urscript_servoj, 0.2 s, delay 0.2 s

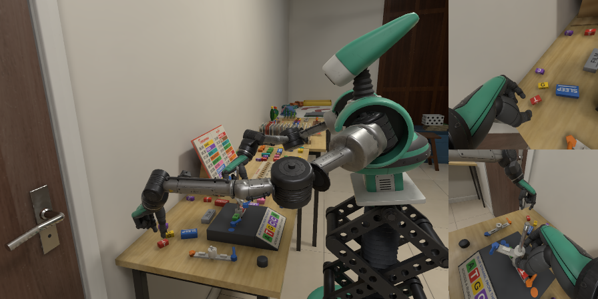R joints 72 10 -70 95 -125 61 -129, 451 200 123, -26 36 -90, 82 58 0, 10, tips 15 29 124, 16 63 125, 7 45 63, -10 43 56, -22 42 51. L joints 73 50 -54 50 97 -65 -36, 641 403 69, -8 -15 -98, -89 45 1, 17, tips 15 -24 124, 15 -70 125, 6 -43 74, -10 -40 66, -21 -39 60. Torso joints 212. Base. Camera 183 1073 519, 32 -91 -25, -95 -32 -4
servoj([1.2486, 0.1802, -1.2251, 1.6523, -2.1846, 1.0707, -2.2596]) # right
rq_move(227) # right
set_thumb([0.015, 0.029, 0.124]) # right
set_index([0.016, 0.063, 0.125]) # right
set_middle([0.007, 0.045, 0.063]) # right
set_ring([-0.010, 0.043, 0.056]) # right
set_little([-0.022, 0.042, 0.051]) # right
servoj([1.2669, 0.8795, -0.9459, 0.8669, 1.6950, -1.1273, -0.6307]) # left
rq_move(210) # left
set_thumb([0.015, -0.024, 0.124]) # left
set_index([0.015, -0.070, 0.125]) # left
set_middle([0.006, -0.043, 0.074]) # left
set_ring([-0.010, -0.040, 0.066]) # left
set_little([-0.021, -0.039, 0.060]) # left
set_torso([0.212])
set_base([0.000, 0.000, 0.0000])

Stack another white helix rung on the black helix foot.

servoj([1.1811, 0.1829, -1.2485, 1.6212, -2.2357, 1.0113, -2.2883]) # right
rq_move(255) # right
set_thumb([0.016, 0.037, 0.122]) # right
set_index([0.017, 0.056, 0.123]) # right
set_ring([-0.010, 0.043, 0.055]) # right
set_little([-0.021, 0.042, 0.051]) # right
rq_move(209) # left
set_index([0.015, -0.069, 0.125]) # left
set_base([0.000, 0.000, -0.0001])
